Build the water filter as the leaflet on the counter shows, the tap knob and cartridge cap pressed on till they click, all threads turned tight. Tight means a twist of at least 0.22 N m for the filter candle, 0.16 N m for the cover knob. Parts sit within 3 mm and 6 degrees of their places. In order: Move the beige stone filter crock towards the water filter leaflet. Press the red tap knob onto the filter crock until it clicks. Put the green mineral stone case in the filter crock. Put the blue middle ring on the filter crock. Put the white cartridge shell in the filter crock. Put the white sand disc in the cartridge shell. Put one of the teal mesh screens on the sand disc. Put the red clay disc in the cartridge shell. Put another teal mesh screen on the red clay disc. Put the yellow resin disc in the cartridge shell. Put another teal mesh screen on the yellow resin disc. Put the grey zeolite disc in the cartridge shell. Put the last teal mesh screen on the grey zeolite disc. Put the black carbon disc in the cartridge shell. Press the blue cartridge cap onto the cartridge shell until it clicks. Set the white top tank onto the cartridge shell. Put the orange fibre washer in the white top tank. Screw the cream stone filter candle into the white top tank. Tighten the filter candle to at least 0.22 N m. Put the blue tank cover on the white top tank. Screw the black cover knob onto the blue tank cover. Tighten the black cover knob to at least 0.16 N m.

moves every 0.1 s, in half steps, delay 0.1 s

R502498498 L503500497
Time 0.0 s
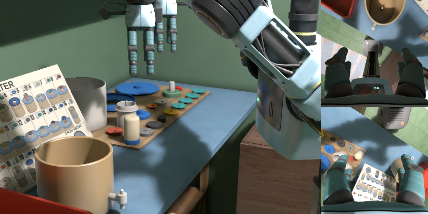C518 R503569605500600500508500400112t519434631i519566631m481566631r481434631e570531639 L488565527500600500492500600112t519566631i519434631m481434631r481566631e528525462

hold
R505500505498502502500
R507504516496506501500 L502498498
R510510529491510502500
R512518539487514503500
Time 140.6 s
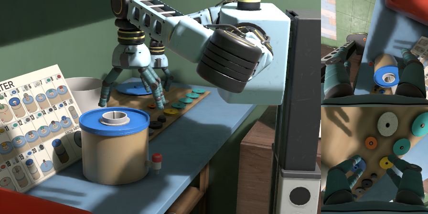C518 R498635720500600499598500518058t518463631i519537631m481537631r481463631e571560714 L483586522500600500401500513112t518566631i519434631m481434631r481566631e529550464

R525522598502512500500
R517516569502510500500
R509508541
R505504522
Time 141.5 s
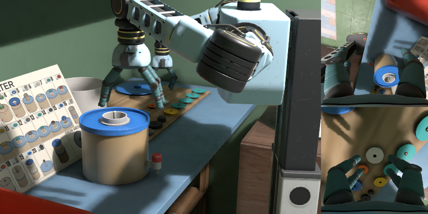C518 R502640740500600500600500509058t518463631i519537631m481537631r481463631e570560714 L483586522500600500401500513112t518566631i519434631m481434631r481566631e529550464

hold
R501498494
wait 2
R501498496
R500498498
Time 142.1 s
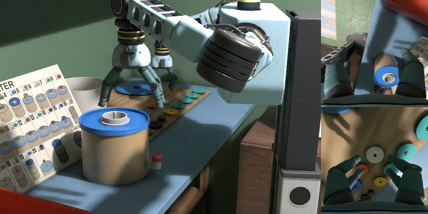C518 R502640740500600500600500509058t518463631i519537631m481537631r481463631e570560714 L483586522500600500401500513112t518566631i519434631m481434631r481566631e529550464

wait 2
R502518498
R504540499
R504562499
R506574499502500498500
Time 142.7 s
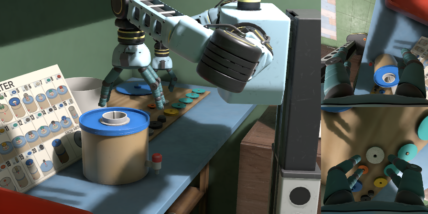C518 R502642739500600499600500509058t518463631i519537631m481537631r481463631e569560714 L483586522500600500401500513112t518566631i519434631m481434631r481566631e529550464

R504568499
R504552499
R502530498
hold
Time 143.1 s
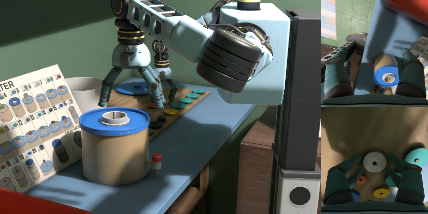C518 R502653740501600500600499509058t518463631i519537631m481537631r481463631e565562715 L483586522500600500401500513112t518566631i519434631m481434631r481566631e529550464

hold
Rt500505500i500495500m500495500r500505500
hold
Rt500505500i500495500m500495500
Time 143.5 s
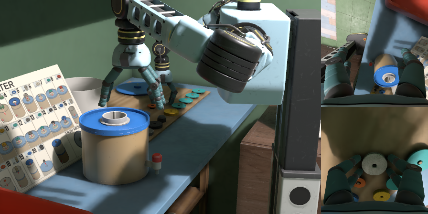C518 R503655740501600500600499509057t518464631i519536631m481536631r481463631e564562715 L483586522500600500401500513112t518566631i519434631m481434631r481566631e529550464

Rt500505500i500495500m500495500r500505500
Rt500505500i500495500m500495500r500505500
R502500498t500505500i500495500m500495500r500505500
Rt500499500i500499500m500499500r500505500
Rr500505500
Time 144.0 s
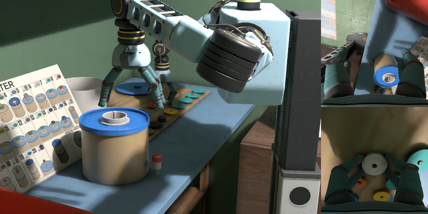C518 R503655740500600500600500509043t519470631i519530631m481530631r481469631e564562715 L483586522500600500401500513112t518566631i519434631m481434631r481566631e529550464

Rr500505500
Rt500504500i500495499m500495499r500503500
Rt500507499i500489498m500489498r500509498
Rt500510498i500484496m500484496r500514497
Ri500486497m500486497r500515497
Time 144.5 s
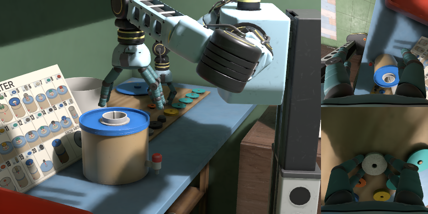C518 R503655739500600500600500509042t519470631i519529631m481529631r481470631e564562715 L483586522500600500401500513112t518566631i519434631m481434631r481566631e529550464

Rr500514497
Rr500513497
hold
hold
R501474496500500500500
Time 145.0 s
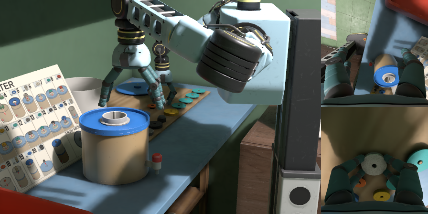C518 R503655739500600500600500509039t519472630i519527631m481527631r481471631e564562715 L483586522500600500401500513112t518566631i519434631m481434631r481566631e529550464

R500450490
R493432459r500514497
R486432425e531494497
R477440392e523496499
